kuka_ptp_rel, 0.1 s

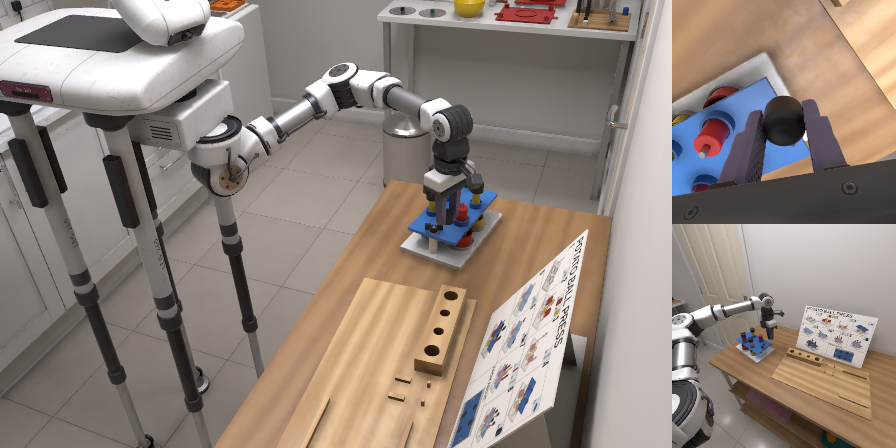R joints -59 107 85 95 72 94 -10, 754 86 156, 0 0 -100, -46 -89 0, 31. Torso joints 608. Base. Camera 1005 -1051 967, -34 74 -58, 92 38 -6

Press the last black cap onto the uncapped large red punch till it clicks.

PTP_REL {A1 -1.40, A2 0.15, A3 -0.30, A4 -2.37, A5 0.06, A6 1.00, A7 3.57}
GRIP(19.4)
